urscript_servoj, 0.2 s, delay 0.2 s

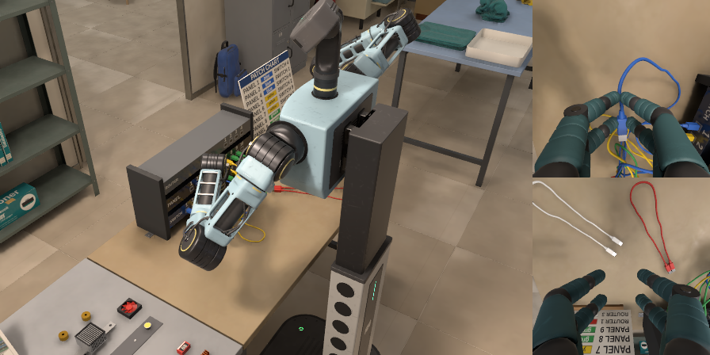R joints 31 119 -58 134 93 -57 -67, 275 -419 229, 0 0 -100, 2 100 0, 39, tips 18 -27 131, 19 28 131, -19 27 131, -19 -27 131. L joints 19 44 -51 129 -138 101 68, 314 150 132, 0 0 -100, 100 10 0, 0, tips 18 5 132, 19 -9 132, -19 -10 130, -19 13 131. Torso joints 825. Base. Camera -478 1129 1219, 43 -68 -59, -85 -53 0
servoj([0.5466, 2.0691, -1.0199, 2.3349, 1.6207, -0.9884, -1.1663]) # right
rq_move(167) # right
set_thumb([0.018, -0.027, 0.131]) # right
set_index([0.019, 0.028, 0.131]) # right
set_middle([-0.019, 0.027, 0.131]) # right
set_ring([-0.019, -0.027, 0.131]) # right
servoj([0.3238, 0.7642, -0.8912, 2.2449, -2.4078, 1.7548, 1.1839]) # left
rq_move(255) # left
set_thumb([0.018, 0.005, 0.132]) # left
set_index([0.019, -0.009, 0.132]) # left
set_middle([-0.019, -0.010, 0.130]) # left
set_ring([-0.019, 0.013, 0.131]) # left
set_torso([0.825])
set_base([0.000, 0.000, 0.0000])

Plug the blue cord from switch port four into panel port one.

servoj([0.5455, 2.0684, -1.0228, 2.3346, 1.6186, -0.9852, -1.1662]) # right
set_thumb([0.018, -0.028, 0.131]) # right
set_ring([-0.019, -0.028, 0.131]) # right
servoj([0.5047, 0.6455, -0.9780, 2.1311, -2.3458, 1.8022, 2.1546]) # left
set_thumb([0.019, -0.027, 0.107]) # left
set_index([0.019, 0.036, 0.092]) # left
set_middle([-0.019, 0.032, 0.096]) # left
set_ring([-0.019, -0.030, 0.097]) # left
set_torso([0.826])
